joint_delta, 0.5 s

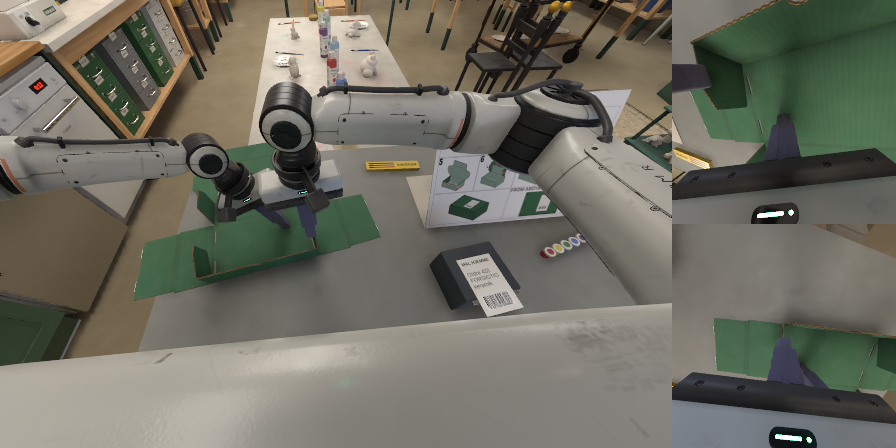R joints 83 9 -88 95 84 -92 76, 396 27 97, 0 0 -100, -17 99 0, 0. L joints 89 38 -112 97 95 -49 64, 476 100 16, 6 -34 -94, -14 93 -34, 0. Torso joints 357. Base. Head -5 57. Camera 137 -6 513, 54 -5 -84, -9 -100 0

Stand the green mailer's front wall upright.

R491489493458490513470501 L542513524471566389452540 T499 B500500500
